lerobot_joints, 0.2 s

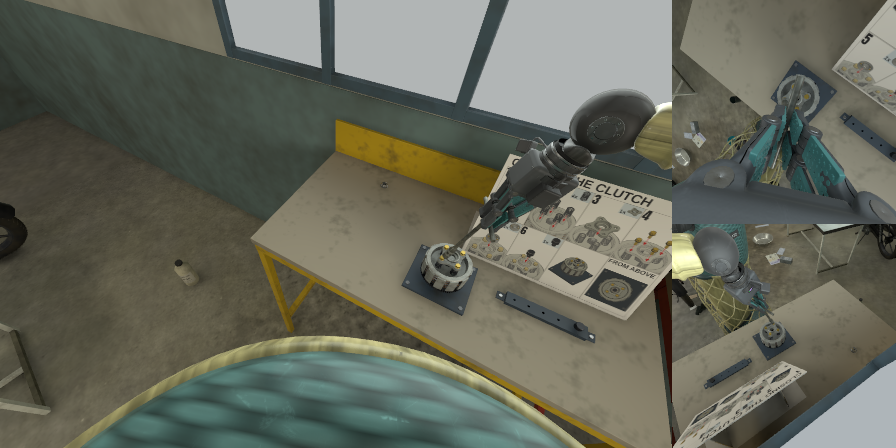R joints 133 67 51 130 -68 -66 -122, 551 -244 287, 3 29 -96, -5 -95 -30, 8. Torso joints 735. Base. Camera 126 10 728, 63 10 -77, 16 -99 0
{"j1.pos": 132.7, "j2.pos": 67.0, "j3.pos": 51.5, "j4.pos": 130.3, "j5.pos": -68.5, "j6.pos": -66.4, "j7.pos": -122.1, "grip.pos": 7, "t1.pos": 734.8, "forward.pos": 0.0, "left.pos": 0.0, "turn_left.pos": 0.0}

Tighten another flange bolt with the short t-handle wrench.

{"j1.pos": 132.7, "j2.pos": 67.2, "j3.pos": 51.4, "j4.pos": 130.3, "j5.pos": -68.5, "j6.pos": -66.5, "j7.pos": -122.8, "grip.pos": 0, "t1.pos": 734.9, "forward.pos": 0.0, "left.pos": 0.0, "turn_left.pos": 0.0}
